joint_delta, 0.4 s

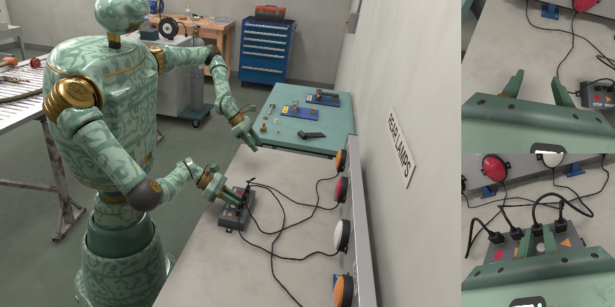R joints 55 15 -100 97 14 -105 -46, 497 -20 62, 91 -2 -42, -2 -100 2, 20. L joints 95 64 -122 124 33 -59 -75, 500 283 134, 70 -6 -71, -10 -100 -1, 56. Torso joints 341. Base. Camera 670 -962 792, -19 85 -49, 97 25 6

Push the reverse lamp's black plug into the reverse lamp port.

R501501502503506502496513 L500500500500499500500500 B500500500
